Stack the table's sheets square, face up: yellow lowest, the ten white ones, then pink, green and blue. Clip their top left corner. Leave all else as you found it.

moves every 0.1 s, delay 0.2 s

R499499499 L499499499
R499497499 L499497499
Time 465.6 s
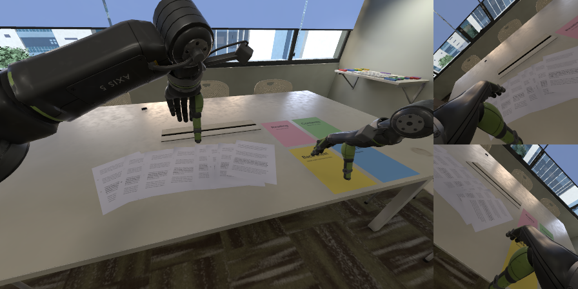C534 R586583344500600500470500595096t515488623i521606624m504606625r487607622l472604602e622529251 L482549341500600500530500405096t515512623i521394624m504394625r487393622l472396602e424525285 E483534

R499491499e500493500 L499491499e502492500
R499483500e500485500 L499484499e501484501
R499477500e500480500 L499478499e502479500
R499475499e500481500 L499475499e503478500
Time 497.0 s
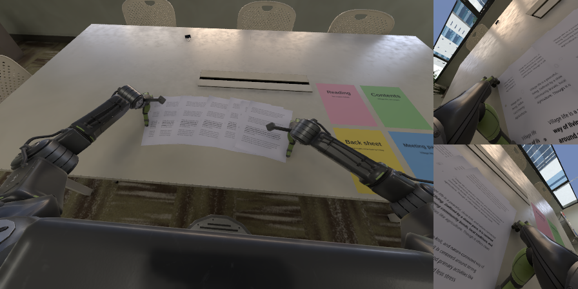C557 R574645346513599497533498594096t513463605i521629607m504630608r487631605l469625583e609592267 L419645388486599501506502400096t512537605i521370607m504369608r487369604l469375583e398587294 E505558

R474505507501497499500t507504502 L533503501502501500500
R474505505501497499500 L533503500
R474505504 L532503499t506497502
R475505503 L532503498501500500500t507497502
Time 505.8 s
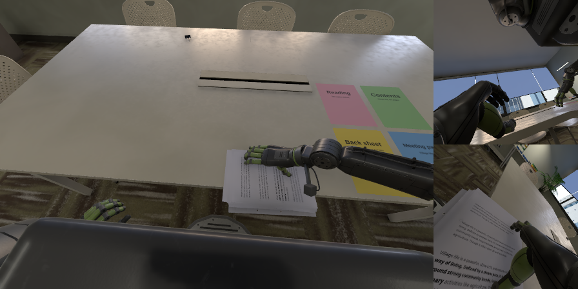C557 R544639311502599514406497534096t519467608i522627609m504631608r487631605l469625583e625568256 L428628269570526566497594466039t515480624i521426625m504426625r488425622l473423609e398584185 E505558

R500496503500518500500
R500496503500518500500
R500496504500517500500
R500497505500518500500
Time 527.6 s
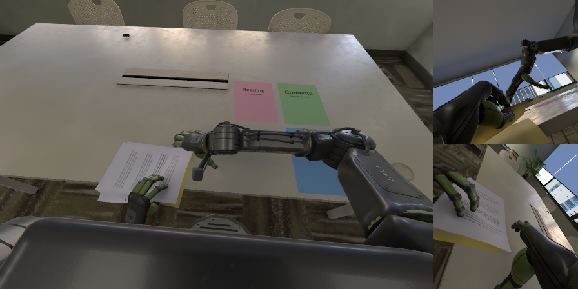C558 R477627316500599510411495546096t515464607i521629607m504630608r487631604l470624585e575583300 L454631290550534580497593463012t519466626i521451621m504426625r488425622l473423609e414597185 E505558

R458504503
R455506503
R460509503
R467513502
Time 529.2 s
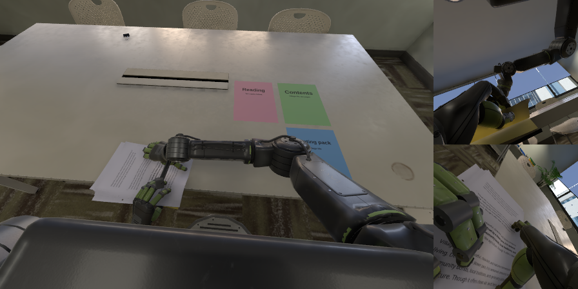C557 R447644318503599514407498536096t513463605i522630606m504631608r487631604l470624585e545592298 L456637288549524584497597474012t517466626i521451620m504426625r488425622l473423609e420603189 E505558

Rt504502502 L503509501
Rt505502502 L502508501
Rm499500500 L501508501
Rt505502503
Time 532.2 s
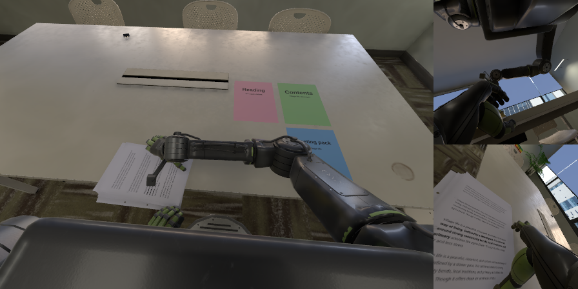C557 R451638321505599513419497559096t516464607i521630607m503630608r487631604l470624584e546594297 L473644269561517577498598480040t515481624i521425626m504426625r488426622l473424609e423604187 E505558

R528499521500517500500
R532499524500517499500e515495504 L501500500
R535499527500517499500e517493505
R538499530501517500500e520496502
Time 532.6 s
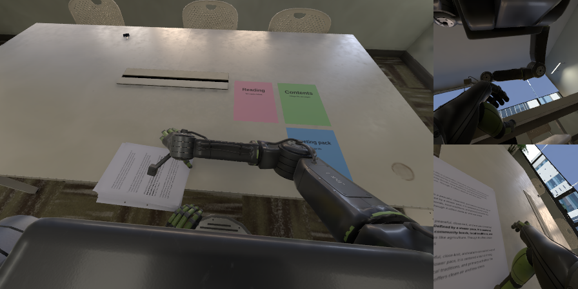C557 R462638329509599510438497578096t516464606i521630607m503630608r487631604l470624584e552594297 L483644270563517576499598479040t515481624i521425626m504426625r488426622l473424609e423606189 E505558

R540499530500516500500
R542499531500515500500
R541499531500515500500
R541500530500514500500
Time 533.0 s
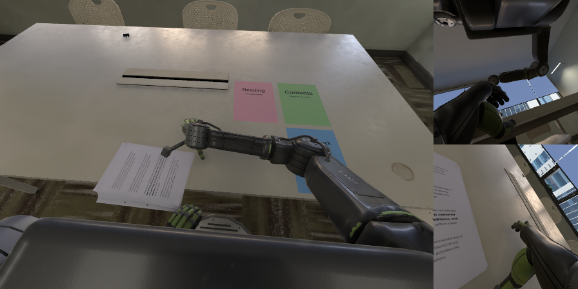C558 R479638342511599508460497591096t516464606i521630607m503630608r487631604l470624584e561593297 L482644269563517575498598479040t515481624i521425626m504426625r488426622l473424609e423606190 E505558

R541500531500513500500
R541499531501512500500e517493502
R541499531501511500500e516491502
R541499531500511500500
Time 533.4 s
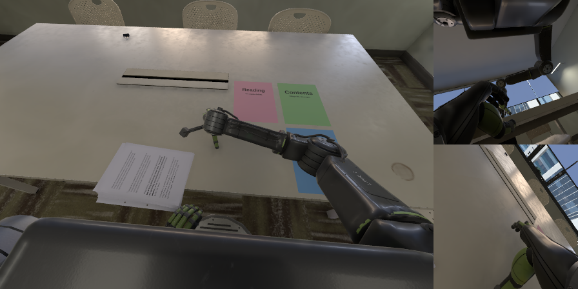C558 R497638355512599505480497598096t516464606i521630607m503630608r487631604l470624584e568591297 L482644269563517576498598479040t515481624i521425626m504426625r488426622l473424609e423606189 E505558

R541499530500511500500
R540499530500510500500
R541499531500510499500
R541499531501510499500
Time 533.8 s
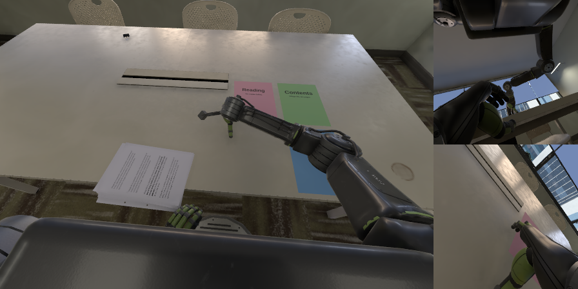C558 R515638368513599503496498600096t516464606i521630607m503630608r487631604l470624584e573588297 L482644269563517575498598479040t515481624i521425626m504426625r488426622l473424609e422606189 E505558

R540499530501509500500 L500499500
R540499530500509500500
R541498531500509500500e498488507
R540499530501509500500e495487508
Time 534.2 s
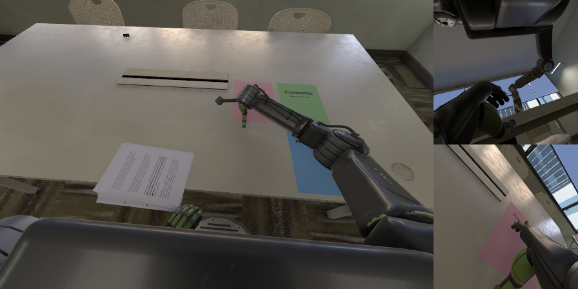C558 R533638382514599501511498599096t516464606i521630607m503630608r487631604l470624584e574585299 L482644269563517576498598479040t515481624i521425626m504426625r488426622l473424609e422606189 E505558

R538499528501508500500e491486509
R523499517501505500500e493490506
hold
hold
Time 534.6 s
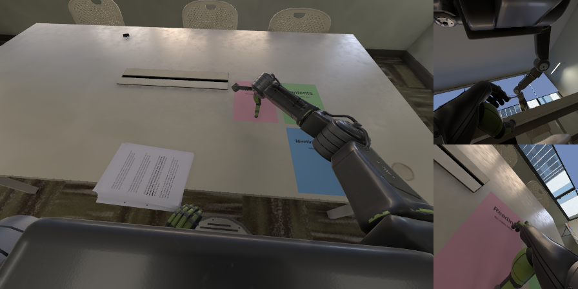C558 R550638394514599499524498597096t516464606i521630607m503631608r487631604l470624584e571579302 L482644269563517575498598479040t515481624i521425626m504426625r488426622l473424609e422606189 E505558

hold
R500499499
hold
L500499499
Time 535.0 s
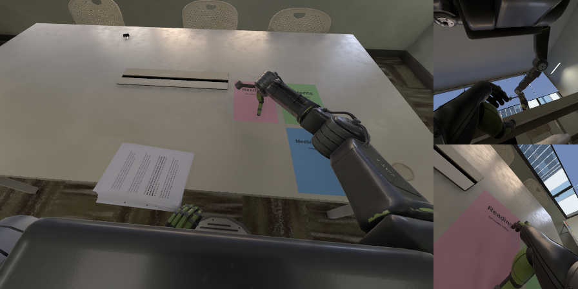C558 R550638395514599500524497597096t516464606i521630607m503630608r487631604l470624584e571579302 L482644269563517575498598479040t515481624i521425626m504426625r488426622l473424609e422606189 E505558

hold
hold
hold
R500511500
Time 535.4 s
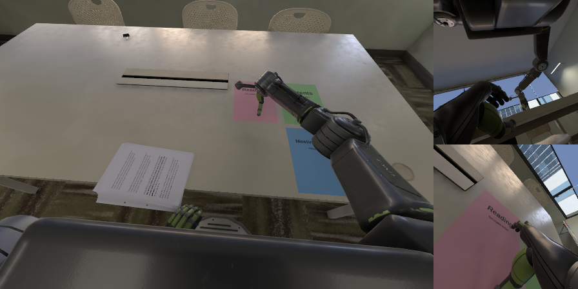C558 R551638395514599500524497597096t516464606i521630607m503630608r487631604l470624584e571579302 L482644269563517576498598479040t515481624i521425626m504426625r488426622l473424609e422606189 E505558

R500521500
R500519500
R500511498
R499506490500498500500
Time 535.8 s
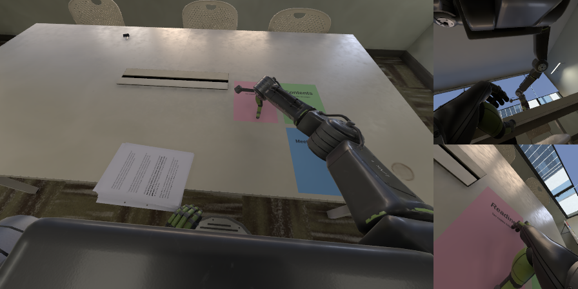C558 R550644395514599499524497597096t516464606i521630607m503630608r487631604l470624584e568582302 L482644269563517575498598479040t515481624i521425626m504426625r488426622l473424609e422606189 E505558

R500504478500495500500
R501504466500492499500
R500504457500490499500e546510476
R496504451500487500500e546508473
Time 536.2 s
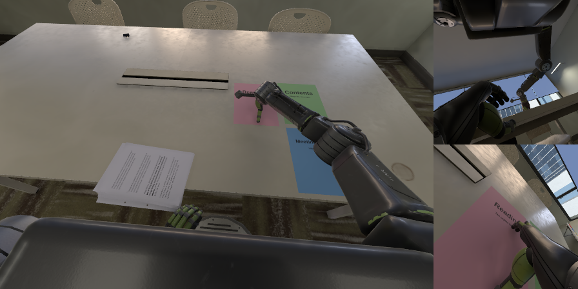C558 R550645387514599500517498598096t515463606i521630607m503630608r487631604l470624584e579585297 L482644269563517575498598479040t515481624i521425626m504426625r488426622l473424609e422606189 E505558

R493505448500484500500e542507471
R491505450500482500500t500501501e536504472
R489505452500482500500e531502474
R489505456501482500500t501501501e526500477
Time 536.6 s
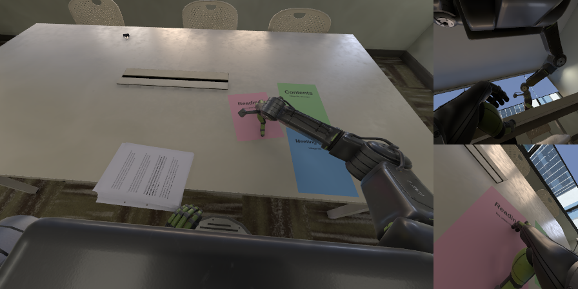C557 R547645366513599503494498600096t514463606i521630607m503630608r487631604l470624584e596587287 L482644269563517575498598479040t515481624i521425626m504426625r488426622l473424609e422606189 E505558

R490504458501481500500t502501501
R492504461500481500500t503501501
R494505464500482500500
R495504466500482501500
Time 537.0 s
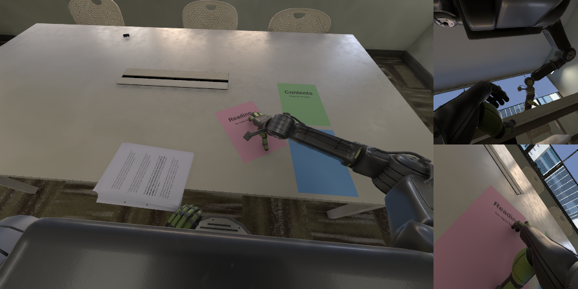C557 R542645349512599507467498594096t513463606i521630607m503630608r487631604l470624584e606585278 L482644269563517575498598480040t515481624i521425626m504426625r488426622l473424609e422606189 E505558

R496504467500482501500t503501502
R498504469501482500500
R498504470500482500500t504501502i501500500
R499505471500482501500
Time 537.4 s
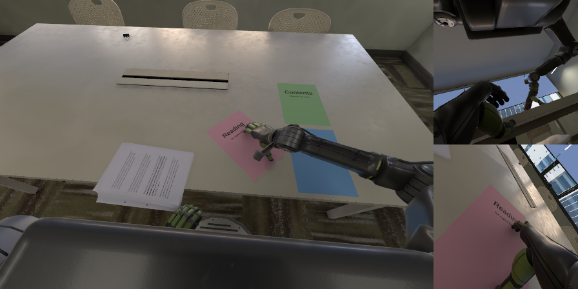C557 R540644336510599510443498582096t514463606i521630607m503630608r487631604l470624584e613582271 L482644269563517575498598480040t515481624i521425626m504426625r488426622l473424609e422606190 E505558

R499505472501482501500t504501501
R500505472500482501500
R499505472500482502500e511486490
R499505473500482502500t504501501e510487491
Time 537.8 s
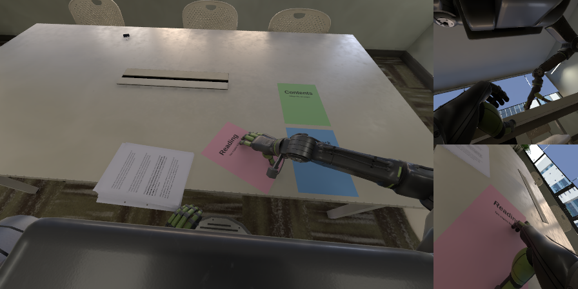C557 R539645324508599512423498563096t515463606i521630607m503630608r487631604l470624584e618578267 L482644269563517576498598480040t515481624i521425626m504426625r488426622l473424609e422606190 E505558

R498504473500482501500e508490492
R498504473500482501500e507490493
R497504473500482501500
R496504474500483501500
